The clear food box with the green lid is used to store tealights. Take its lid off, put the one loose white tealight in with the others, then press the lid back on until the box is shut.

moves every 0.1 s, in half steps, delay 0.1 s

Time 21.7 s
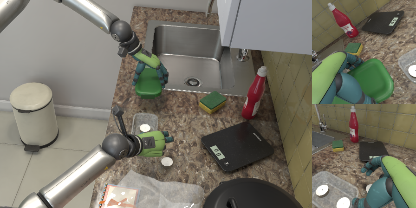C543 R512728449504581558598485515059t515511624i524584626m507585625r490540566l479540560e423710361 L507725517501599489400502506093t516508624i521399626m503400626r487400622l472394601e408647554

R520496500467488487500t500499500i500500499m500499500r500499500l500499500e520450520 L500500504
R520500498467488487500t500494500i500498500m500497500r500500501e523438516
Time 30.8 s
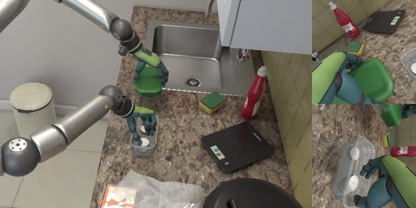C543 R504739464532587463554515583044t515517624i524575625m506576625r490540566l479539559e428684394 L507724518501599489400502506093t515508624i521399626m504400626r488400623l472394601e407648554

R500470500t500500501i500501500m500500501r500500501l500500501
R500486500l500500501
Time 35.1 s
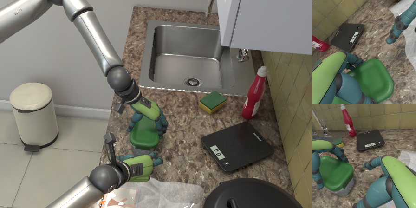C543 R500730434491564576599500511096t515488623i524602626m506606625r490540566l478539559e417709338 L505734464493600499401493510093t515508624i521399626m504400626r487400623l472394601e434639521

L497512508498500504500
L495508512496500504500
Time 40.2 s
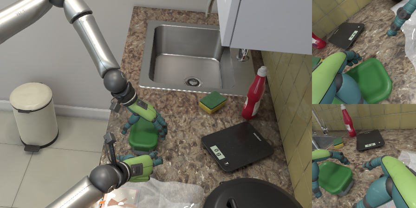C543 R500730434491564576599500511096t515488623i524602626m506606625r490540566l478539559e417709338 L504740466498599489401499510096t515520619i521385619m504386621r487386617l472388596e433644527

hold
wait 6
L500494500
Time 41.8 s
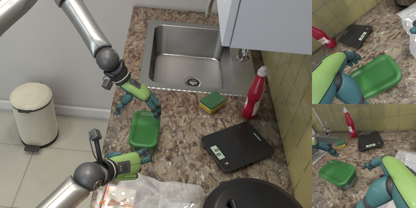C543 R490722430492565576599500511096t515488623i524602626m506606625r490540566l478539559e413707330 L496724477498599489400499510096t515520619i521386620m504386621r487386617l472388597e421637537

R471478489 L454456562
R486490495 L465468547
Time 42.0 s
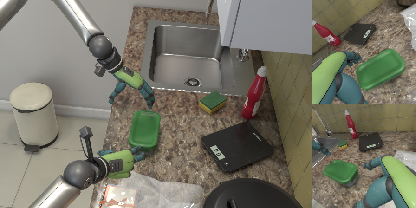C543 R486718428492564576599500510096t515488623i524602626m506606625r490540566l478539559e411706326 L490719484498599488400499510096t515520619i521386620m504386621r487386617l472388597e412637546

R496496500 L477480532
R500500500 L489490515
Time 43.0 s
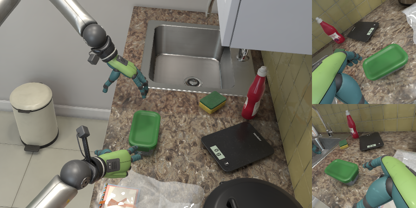C543 R485717428492564576599500511096t515488623i524602626m506606625r490540566l478539559e410706325 L486715490498599489401499510096t515520619i521386620m504386621r487386617l472388597e403640553

done
